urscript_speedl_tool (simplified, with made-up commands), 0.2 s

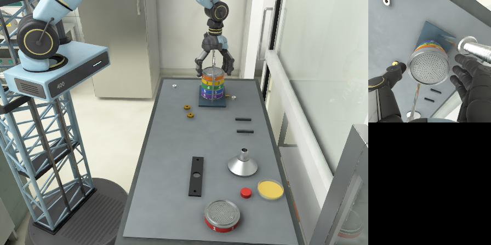R 130 636 1346, -1 100 -1, 95 1 33, 114, tips 0 -69 176, 30 67 178, 0 68 178, -30 67 178. Base. Camera 787, -1 57 82, 100 1 0

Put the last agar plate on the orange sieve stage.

speedl(in_tool([-0.006, -0.002, -0.120, 0.00, 0.00, 0.00]), a=5)
rq_move(65)
set_thumb([0.000, 0.000, 0.000])
set_index([0.000, 0.000, 0.000])
set_middle([0.000, 0.000, 0.000])
set_ring([0.000, 0.000, 0.000])
set_base([0.000, 0.000, 0.00])
